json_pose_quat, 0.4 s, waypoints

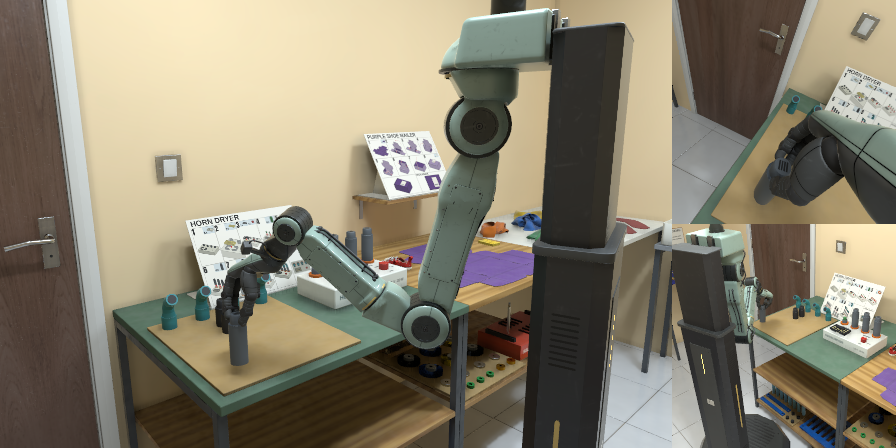R 559 184 145, 8 24 -97, 95 -30 0, 26, tips 19 33 149, 30 76 150, 8 78 151, -13 51 70. Base. Camera -232 968 584, 54 -82 -21, -84 -55 -2
{"arm": {"position": [0.559, 0.184, 0.145], "rotation": [0.075, -0.799, -0.588, -0.105], "gripper": 0.026, "thumb": [0.019, 0.033, 0.149], "index": [0.030, 0.076, 0.150], "middle": [0.008, 0.078, 0.151], "ring": [-0.013, 0.051, 0.070]}, "base": [0.000, 0.000, 0.000]}

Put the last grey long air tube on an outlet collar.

{"arm": {"position": [0.583, 0.089, 0.164], "rotation": [0.066, -0.798, -0.590, -0.103], "gripper": 0.011, "thumb": [0.021, 0.057, 0.142], "index": [0.030, 0.065, 0.147], "middle": [0.007, 0.062, 0.145], "ring": [-0.013, 0.051, 0.069]}}
